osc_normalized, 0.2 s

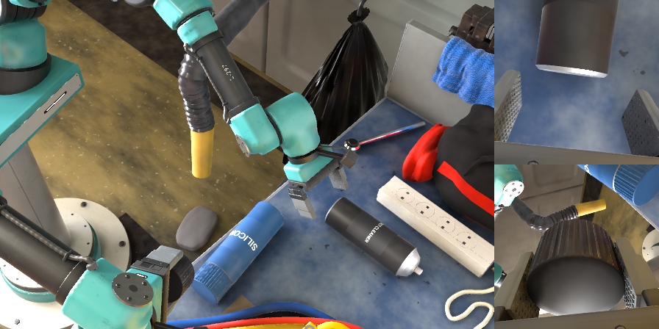R 750 -254 1005, -8 86 -51, 14 -50 -86, 66. L 888 103 857, 54 -18 -82, -31 -95 0, 94. Camera 1028 -555 1762, -27 57 -78, 89 45 1

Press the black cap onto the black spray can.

[0.000, 0.000, 0.000, 0.000, 0.000, 0.000, -0.19, 0.147, -0.018, -0.071, 0.000, 0.002, 0.008, -0.99]
